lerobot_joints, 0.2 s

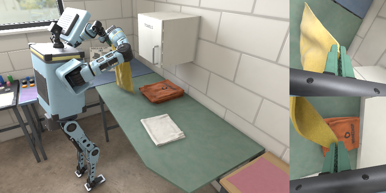R joints 117 22 -82 94 -104 94 -18, 529 -74 457, 54 -1 -84, 84 -2 54, 3. L joints 102 32 -62 100 -113 104 147, 534 162 458, 54 -1 -84, 84 -3 54, 4. Torso joints 512. Base. Camera -405 -1312 950, 58 63 -52, 73 -68 -1
{"right_j1.pos": 116.9, "right_j2.pos": 22.4, "right_j3.pos": -82.4, "right_j4.pos": 94.3, "right_j5.pos": -103.7, "right_j6.pos": 93.6, "right_j7.pos": -18.0, "right_grip.pos": 3, "left_j1.pos": 101.8, "left_j2.pos": 32.1, "left_j3.pos": -61.8, "left_j4.pos": 99.9, "left_j5.pos": -112.8, "left_j6.pos": 103.8, "left_j7.pos": 147.0, "left_grip.pos": 4, "t1.pos": 511.5, "forward.pos": 0.0, "left.pos": 0.0, "turn_left.pos": 0.0}

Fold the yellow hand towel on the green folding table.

{"right_j1.pos": 119.7, "right_j2.pos": 24.6, "right_j3.pos": -81.2, "right_j4.pos": 96.0, "right_j5.pos": -105.3, "right_j6.pos": 93.6, "right_j7.pos": -19.3, "right_grip.pos": 0, "left_j1.pos": 104.9, "left_j2.pos": 30.5, "left_j3.pos": -61.0, "left_j4.pos": 100.3, "left_j5.pos": -114.8, "left_j6.pos": 104.6, "left_j7.pos": 149.0, "left_grip.pos": 2, "t1.pos": 511.7, "forward.pos": 0.0, "left.pos": 0.0, "turn_left.pos": 0.0}
